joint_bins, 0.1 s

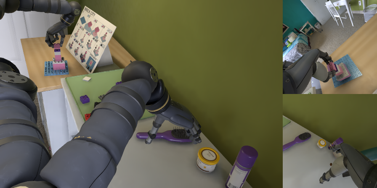R joints 66 109 -55 135 -108 73 -120, 370 -450 1051, 0 0 -100, 88 -48 0, 96, tips 15 -12 123, 21 106 124, 4 106 125, -13 107 122, -28 104 102. L joints 97 43 -115 53 95 -113 161, 538 474 941, -1 0 -100, 90 -43 0, 25, tips 16 -26 124, 23 -66 125, 6 -66 124, -10 -43 56, -22 -42 51. Torso joints 675. Base. Camera -37 -701 1492, 62 56 -56, 71 -70 9

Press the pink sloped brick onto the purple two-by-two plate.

128 128 128 128 128 128 128 255 128 128 128 128 128 128 128 128 128 128 128 128 128 128 128 128 128 128 129 128 128 129 26 128 128 128 128 128 128 128 128 128 128 128 128 128 128 128 128 128 128 128
